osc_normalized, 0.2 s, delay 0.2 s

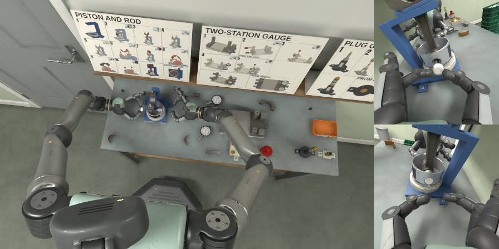R 589 -22 65, 17 90 -39, 95 -5 30, 23, tips 0 -21 129, 23 102 129, 0 19 131, -23 102 129. L 571 138 54, 7 -98 -21, -92 2 -38, 14, tips 0 19 130, 23 -85 143, 0 -13 130, -23 -78 145. Base. Camera 165 -145 1307, 27 3 -96, 12 -99 0

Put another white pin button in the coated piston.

[0.000, 0.000, 0.000, 0.000, 0.000, 0.000, 0.64, 0.000, 0.000, 0.000, 0.000, 0.000, 0.000, 0.000, 0.000, 0.000, 0.000, 0.000, 0.000, 0.000, 0.003, 0.005, -0.004, 0.004, 0.009, 1.00, 0.000, 0.012, 0.013, 0.000, 0.004, 0.008, 0.000, -0.025, 0.019, 0.000, 0.000, 0.000, 0.000, 0.000, 0.000]
